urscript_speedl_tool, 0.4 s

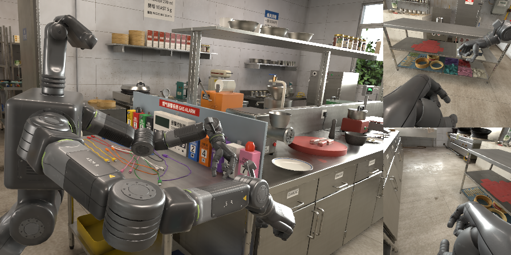R 257 447 765, -1 86 51, 100 1 1, 13, tips 18 27 106, 18 67 108, 6 43 75, -10 40 66, -21 39 60. L 128 393 1024, -33 75 -58, -88 -1 48, 13, tips 15 -27 124, 15 -66 125, 6 -44 74, -10 -41 66, -21 -39 59. Base. Camera 526, 1 21 98, 100 -6 0

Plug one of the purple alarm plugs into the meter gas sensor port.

speedl(in_tool([0.015, -0.007, 0.001, 0.00, -0.01, 0.00]), a=5) # right
rq_move(220) # right
set_thumb([0.000, 0.000, 0.000]) # right
set_index([0.000, 0.000, 0.000]) # right
set_middle([0.000, 0.000, 0.000]) # right
set_ring([0.000, 0.000, 0.000]) # right
set_little([0.000, 0.000, 0.000]) # right
speedl(in_tool([-0.005, 0.013, -0.007, 0.01, 0.01, 0.01]), a=5) # left
rq_move(220) # left
set_thumb([0.000, 0.000, 0.000]) # left
set_index([0.000, 0.000, 0.000]) # left
set_middle([0.000, 0.000, 0.000]) # left
set_ring([0.000, 0.000, 0.000]) # left
set_little([0.000, 0.000, 0.000]) # left
set_base([-0.079, 0.211, 0.417])
